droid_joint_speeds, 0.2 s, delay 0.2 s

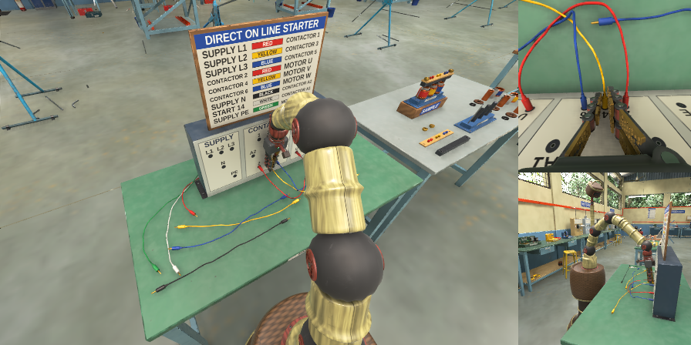R joints 19 24 23 79 6 45 -27, 690 -210 86, 18 1 -98, -8 100 0, 12. Torso joints 170. Base. Head -25 46. Camera 52 154 803, 62 -30 -72, -43 -90 0

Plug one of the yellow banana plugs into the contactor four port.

[0.00, 0.00, 0.00, 0.00, 0.00, 0.00, 0.00, 0.80, 0.000, 0.000, 0.000, 0.00, 0.00, 0.00]
